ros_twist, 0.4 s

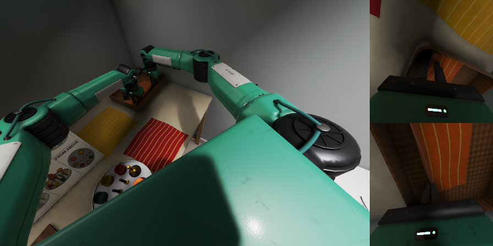R 821 -218 788, 10 6 -99, 84 53 12, 2. L 714 -60 789, 10 7 -99, 65 75 12, 17. Base. Head -32 57. Camera 117 -38 1360, 46 -29 -84, -53 -85 0

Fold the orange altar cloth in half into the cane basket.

right_twist: {linear: {x: 0.000, y: 0.001, z: 0.001}, angular: {x: 0.00, y: 0.00, z: 0.00}}
right_gripper: {position: 0.017}
left_twist: {linear: {x: -0.001, y: 0.001, z: 0.000}, angular: {x: 0.00, y: 0.00, z: 0.00}}
left_gripper: {position: 0.017}
cmd_vel: {linear: {x: 0.000, y: 0.000}, angular: {z: 0.000}}
head: {pan: 0.00, tilt: 0.00}
